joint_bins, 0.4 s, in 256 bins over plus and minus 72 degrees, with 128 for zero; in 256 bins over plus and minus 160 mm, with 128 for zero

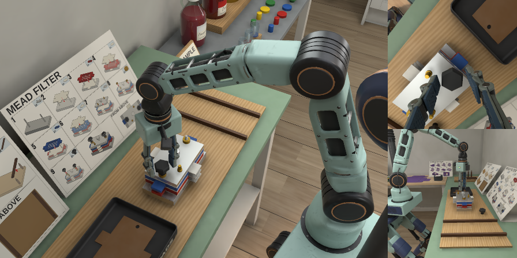R joints -30 15 -13 104 4 61 36, 454 148 931, 0 0 -100, 35 94 0, 52. Torso joints 240. Base. Camera -52 665 1824, 42 -54 -73, -79 -62 1

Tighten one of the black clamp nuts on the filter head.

140 128 142 128 124 128 40 96 128 128 128 128
